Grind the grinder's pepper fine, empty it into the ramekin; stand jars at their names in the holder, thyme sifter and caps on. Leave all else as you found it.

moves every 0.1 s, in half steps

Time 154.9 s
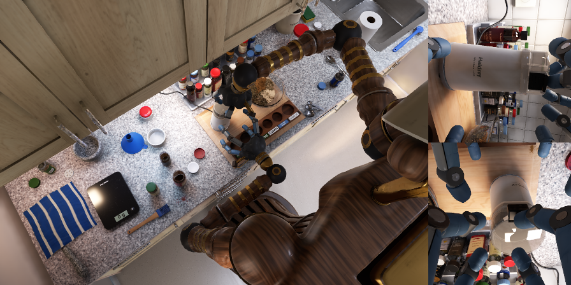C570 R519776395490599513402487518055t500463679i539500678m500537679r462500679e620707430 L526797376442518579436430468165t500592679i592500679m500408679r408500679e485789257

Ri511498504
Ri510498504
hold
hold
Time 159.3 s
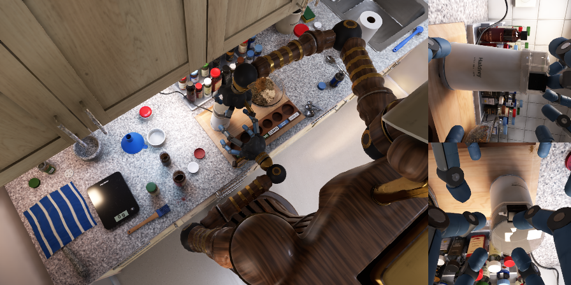C570 R519775395490599513402487518055t500463679i537500679m500537679r462500679e620707430 L526797376442518579436430468165t500592679i592500679m500408679r408500679e485789257

hold
R501506498 L497500503
R501502498t500498500i515498503m500502500r498500500 L492502509
R502496496t500492500i521498503m500508500r492500500 L482506521
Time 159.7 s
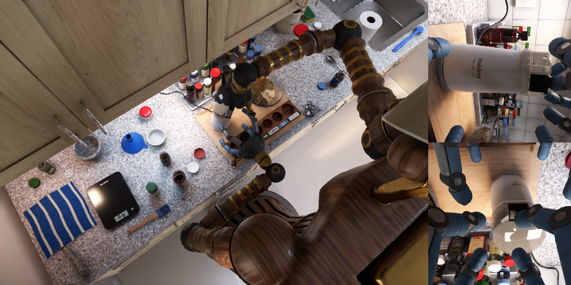C570 R519775395490599513402488518057t500461679i542500680m500538679r461500679e620707430 L525798377441518579436430468165t500592679i592500679m500408679r408500679e485789257

R500490496t500487500i527498501m500513500r487500500 L477510529
R495486496501500498500t500484500i530498499m500517500r483500500 L472512536
R489486495497498497500t500484500i528498497m500517500r483500500 L469512541e504502502
R483490495495498496500i509500498r489500500 L467514542e506502501
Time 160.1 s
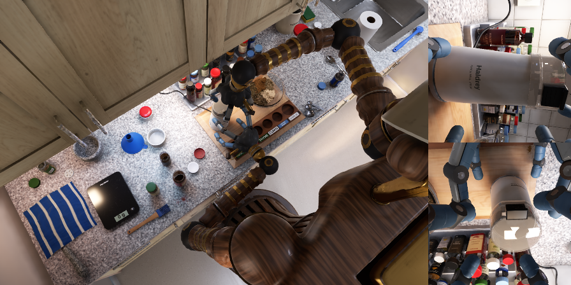C570 R518772395491599511402489518095t500442679i575498679m500557679r443500679e618706430 L518801386441518579436430468165t500592679i592500679m500408679r408500679e485789258

R478496495493498495500i492502499m500506500 L467514542t500495500i498500500m500503500r503500500e505502504
R478500495493498495500i486502500 L468512539t500493500i496500500m500505500r506500500e503500508
R481500494493498495500 L472510534i496500500m500505500e503500508
R485500494495498496500 L477508529t500498500i496500500m500505500r506500500e503500508
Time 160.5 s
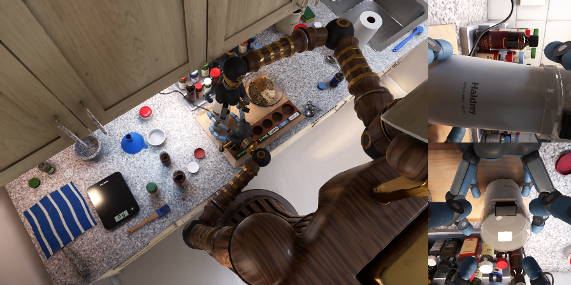C570 R514772394495600507402494517102t500439679i563500679m500561679r440500679e613706430 L512803394441518579436430468155t500586679i589500679m500412679r412500679e487790259

R491500496 L481508524i496500500m500505500r506500500e504500506
R497500497 L484506522t500499500i501500500m500506500r506500500
R501500498500500500500i499500500 L486506518t500498500m500506500r506500500
L487506516t500497500m500506500r506500500
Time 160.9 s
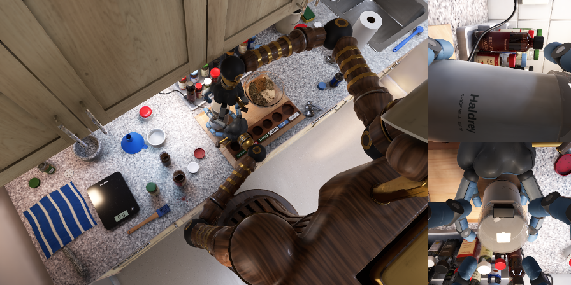C570 R513773394496600506401495516102t500439679i561500679m500561679r440500679e611706430 L508805400441518579436430468146t500585679i589500679m500419679r420500678e488790260

L485504515t500497500m500506501r506500501
R500498496 L488504512t500497500m500505501r506500501
R500498496 L492502509t500496500m500505500r505500500
L496500505m500504500r505500500
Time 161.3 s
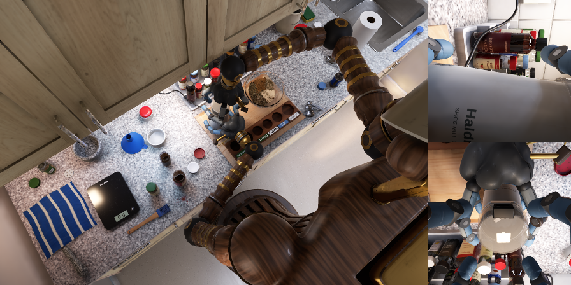C570 R513773394496600506401495516102t500439679i561500679m500561679r440500679e611706430 L506806404441518579436430468135t500580679i589500679m500426679r427500679e488790262

L498500499t500497500m500504500r505500500
L499502497t500497500m500505500r505500500
L499502497t500497500m500505500r505500500
L499502497t500497500m500505500r505500500
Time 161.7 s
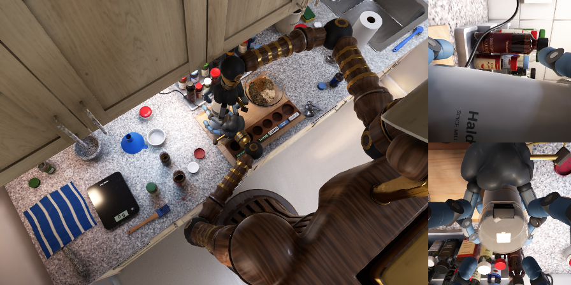C570 R513773394496600506401495516102t500439679i561500679m500561679r440500679e611706430 L505807404441518579436430468128t500577679i589500679m500430679r432500679e488790262

L501504498t500497500m500505500r505500500
L501504498t500496500m500505500r505500500
L501504498t500495500m500505500r505500500
Lt500496500m500505500r505500500
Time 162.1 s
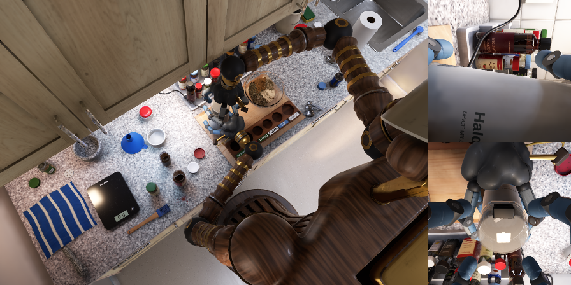C570 R513773394496600506401495516102t500439679i561500679m500561679r440500679e611706430 L505808404441518579436430468116t500572679i589500679m500436679r438500679e489790262

L500502496t500495500m500505500r505500500
L500504496t500495500m500505500r506500500
L499504497t500495500m500506500r506500500
L501502498t500495500m500506500r506500500
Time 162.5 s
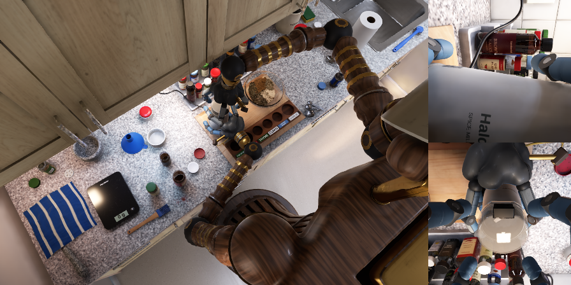C570 R513773394496600506401495516102t500439679i561500679m500561679r440500679e611706430 L505809404442518579436430468105t500567679i589501679m500442679r444500679e488790262

L501502498t500495500m500506500r506500500
L502502496t500495500m500506500r506500500
Lt500495500m500501500r506500500
Lt500499500r506500500
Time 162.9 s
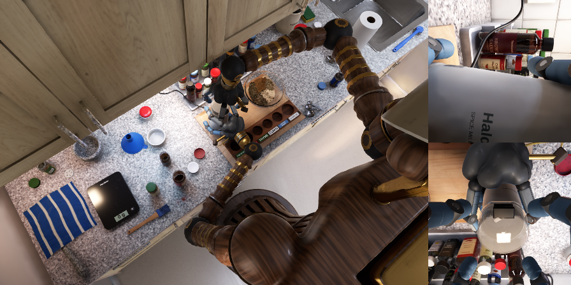C570 R513773394496600506401495516102t500439679i561500679m500561679r440500679e611706430 L505809404442518579436430468096t500561679i588502679m499445680r452500679e488790262

Lr506500500
Lr506500500
Lr506500500
Lr506500500
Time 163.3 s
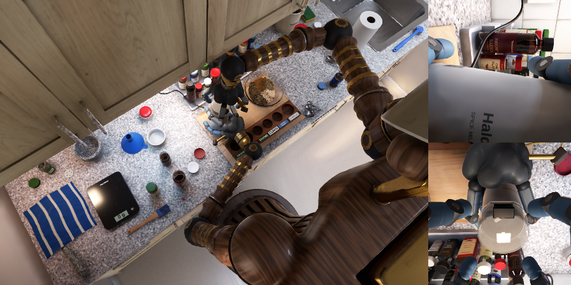C570 R513773394496600506401495516102t500439679i561500679m500561679r440500679e611706430 L505809404442518579436430468097t500562679i588502679m499445680r459500679e488790262

Lr506500500
Lr506500500
Lr506500500
Lr506500500
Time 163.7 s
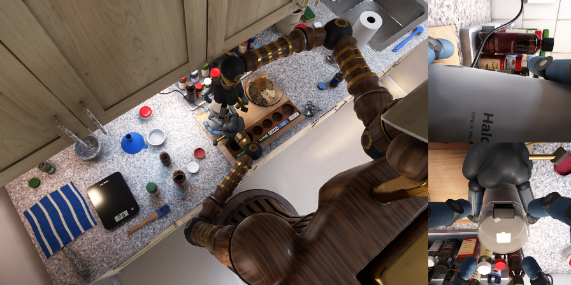C570 R513773394496600506401495516102t500439679i561500679m500561679r440500679e611706430 L505809404442518579436430468097t500562679i588502679m499445680r466500679e488790262

R499498497 Lr506500500
Lt500499500i500498500m501503499r502500499
Lt500486497i480498500m501520494r517500491
Lt500473492i460499497m501537486r533500480
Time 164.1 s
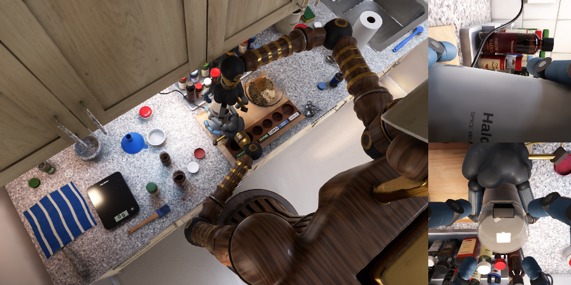C570 R512773394496600506401495516102t500439679i561500679m500561679r440500679e611706430 L505809404441518579436430468088t500557678i580501679m499450678r472500677e489790262

Lt500466488i449499492m501546478r541500473
R500498496 Li459499494m503542480r537501476
L503502497t500478493i468495496r536503477
Li471493497
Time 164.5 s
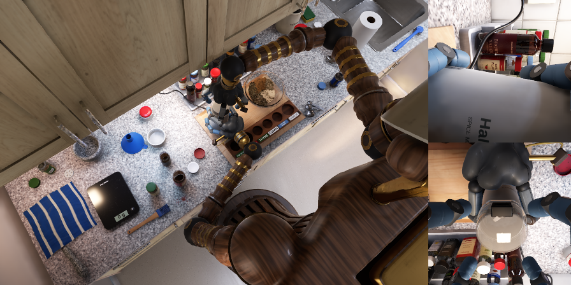C570 R512773394496600506401495516102t500439679i561500679m500561679r440500679e611706430 L505809404442518579435431468073t500548674i567505677m496456676r475498674e488790262

hold
Li472492496
hold
Li472490497r535505478
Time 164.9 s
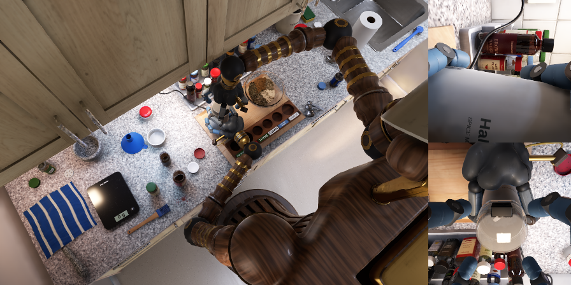C570 R512773394496600506401495516102t500439679i561500679m500561679r440500679e611706430 L505809404442518579435431468073t500548675i567504677m496456676r475498674e488790262

hold
hold
Li472489496
hold
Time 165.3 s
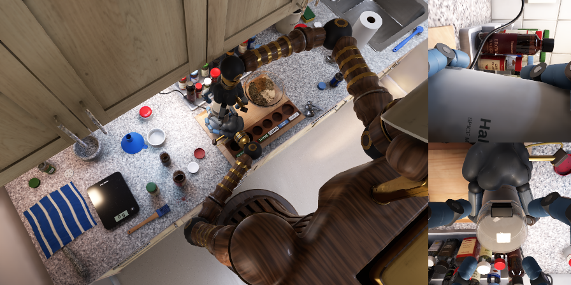C570 R512773394496600506401495516102t500439679i561500679m500561679r440500679e611706430 L505809404442518579435431469073t500548675i567504678m495456676r475498675e488790262

hold
R501500498
R499502497 Lt499480494i472488496r535506478
R496504498500498500500
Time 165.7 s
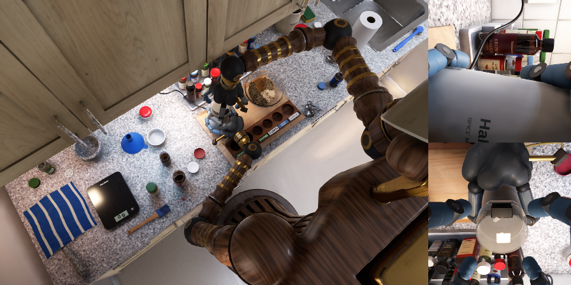C570 R512773394496600506401495516102t500439679i561500679m500561679r440500679e611706430 L505809404442518579435430469073t500548675i567503677m495456676r475498675e488790262

R496504498
R494506499500498500500 Lt499480494i472487496r535507478
R494508499500496500500e494500499
R494510499e494500499
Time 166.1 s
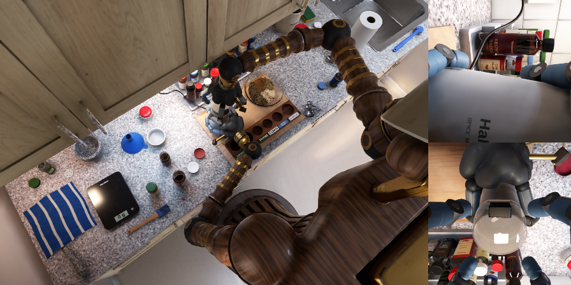C570 R511775394496600505401495514102t500439679i561500679m500561679r440500679e610706429 L505809404442518579435430469073t500548675i567503678m495456676r475498675e488790262

R496512500500498500500e494506498 Lt499480494i473486495r534507479
R496518498e494508498
R499522497
R501520498 Lt499481495i474485496m507539481
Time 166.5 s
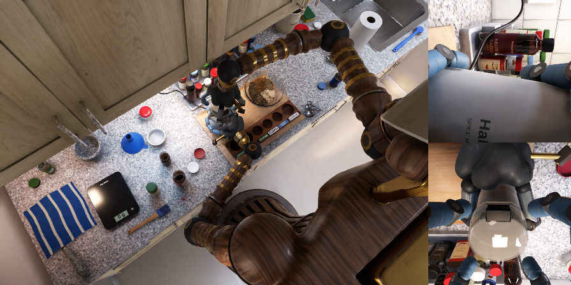C570 R510779395496600505401495513102t500439679i561500679m500561679r440500679e609707429 L505809404442518579435430469073t500548675i567503677m494456676r475498675e488790262

R501516498 Lt499481495
R501512498 Lt499481495m508539481r534508480
R501508498 Lt499480494r533508480
Lt499480494i475485496r534508479
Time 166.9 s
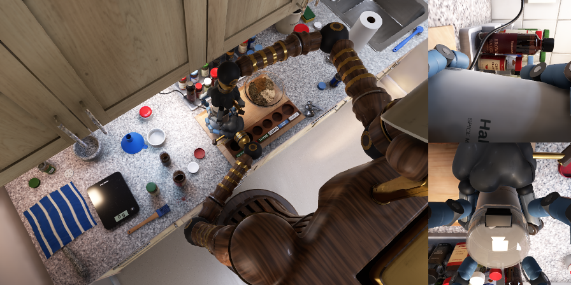C570 R510782395496600505401495513102t500439679i561500679m500561679r440500679e610709429 L505809404442518579436430469073t500548675i567502677m494456676r475498675e488790262

Lt498481494i475484496
Rt500503500i497500500m500497500r503500500 Lt498481494r534509479
Rt500506500i495500500m500495500r505500500 Lt498481494m509539480
Ri495500500m500495500r505500500 Lt498481494i476484496
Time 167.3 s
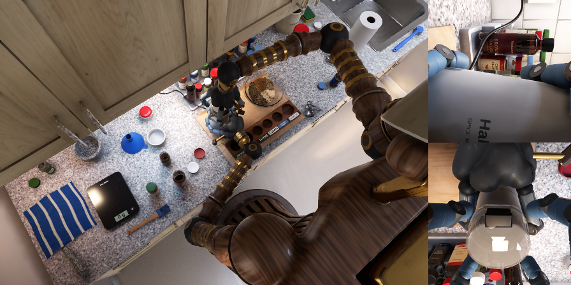C570 R510782395496600505401495513097t500442679i559500679m500558679r442500679e610709429 L505809404442518579436430469073t500549675i567502677m494456676r475498675e488790262

Rt500506500i495500500m500495500r505500500 Lt498481494i476483496r534509480
Rt500506500i495500500m500495500r505500500 Lt498481494
Rt500506500i495500500m500495500r505500500 Lt498481494
Rt500506500i495500500m500495500r505500500 Lt498481494r534509479
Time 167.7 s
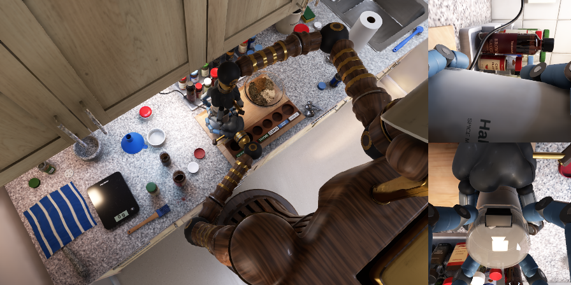C570 R510782395496600505401495513082t500450679i552500679m500552679r448500679e610709429 L505809404442518579436430469073t500548675i567502677m494456676r475499675e488790262

Rt500503500i495500500m500495500r505500500 Lt498481494
Rt500501499i495500500m500495500r499500500 Lt498481495i476482496r533509480
Ri495500500m500499500r499500500 Lt498481494
Ri495500500 Lt498481494i476482495r533510480
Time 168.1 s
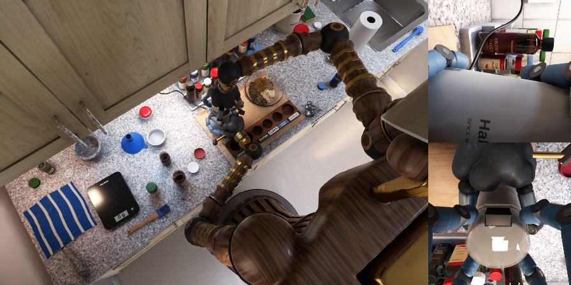C570 R510782395496600505401495513080t500449679i548500679m500549679r448500679e610709429 L505809404442518579436430469073t500548675i567502677m494456676r475499675e489790262

Rt500508498i492500497m500491497r511500497 Lt498481494
Rt500521493i475501490m500473490r529500490 Lt498481494
Rt500532486i460501480m500458480r543500480 Lt498481494i476482495r532510481
Rt500534484i456501477m500456477r546500477 Lt498481494i476481495
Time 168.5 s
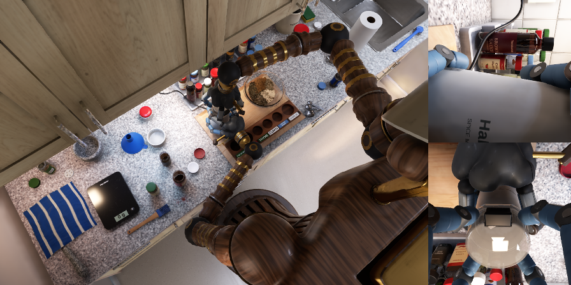C570 R510782395496600505401495513075t500452678i546500678m500546678r451500678e610709429 L505809404441518579436430469073t500548675i567502677m494456676r475499675e489790262

Rt500534485r545500478 Lt498481494
Lt498481494r532510482
Lt498481494
Lt498481494
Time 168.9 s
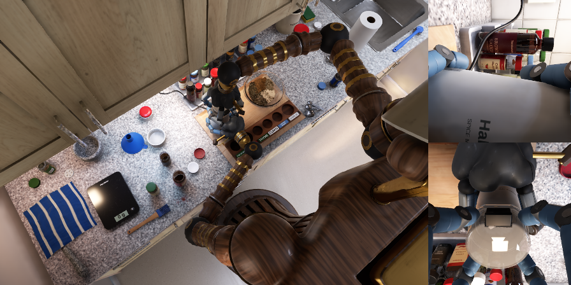C570 R510782395496600505401495513074t500452678i545500678m500546678r451500678e610709429 L505809404441518579436430469073t500548675i567502677m494456676r475499675e489790262

L500502496t498481494
Lt498481494
Lt498481494m510539480
R497494497 Lt498481495
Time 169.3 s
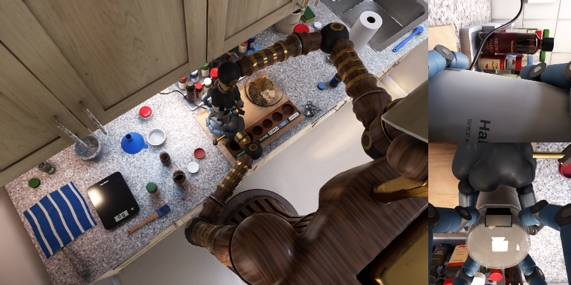C570 R510782395496600505401496513074t500452678i546500678m500546678r451500678e610709429 L505809404441518579436430469073t500548675i567502677m494456676r475499675e489790262

R497492497 Lt498481495
R499488497 Lt498481494
R499482497 Lt498481494
R499482497 Lt498481494i475481495r533510480
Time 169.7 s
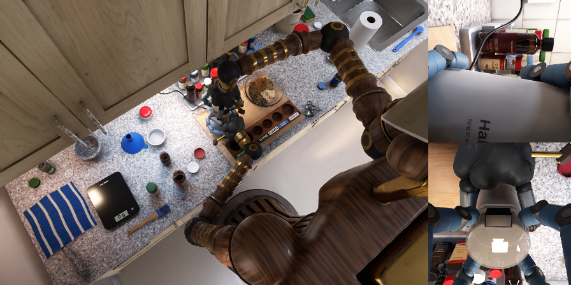C570 R510780395496600505401495513074t500452678i545500678m500546678r451500678e610709429 L505809404441518579436430469073t500548675i567502677m494456676r475499675e489790262

R499482497 Lt498481494r533510481
R499482497 Lt498481494r532510481
R501480498 Lt498481494
R501478498 Lt498481494
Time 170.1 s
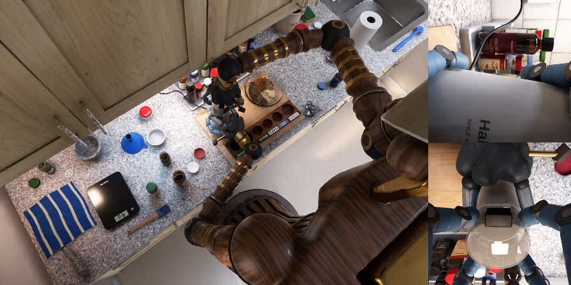C570 R510776395496600505401495513074t500452678i545500678m500546678r451500678e609707429 L505809404441518579436430469073t500548675i567501677m494456676r475499675e489790262

R497472503502498501500 Lt498481495
R491466507 Lt498481495m511539481
R489466511504500502500i457500477m499456477r545499478e492476503 Lt498481494i475482495r532510482
R487468514e492476503 Lt498481494
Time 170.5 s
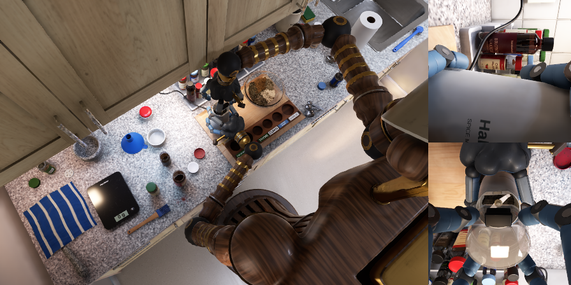C570 R508769397495600507401494513074t500452678i545500678m500546678r451500678e609703430 L505809404441518579436430469073t500548675i567502677m494456676r475499675e489790262

R488474512504500502500e493486501 Lt498481494
R491484507e497494501 Lt498481494
R495490502e497494501 Lt498481494
Re497494501 Lt498481494
